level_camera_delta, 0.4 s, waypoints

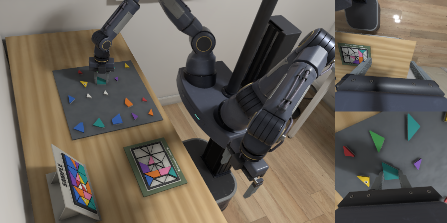R -158 979 1106, 0 100 -1, 98 0 18, 41. L 323 728 473, 0 100 0, 43 0 -90, 110. Base. Camera 1000, 12 71 69, 99 -16 0

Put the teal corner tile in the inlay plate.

R500486498501499500491 L500501499 B500500500
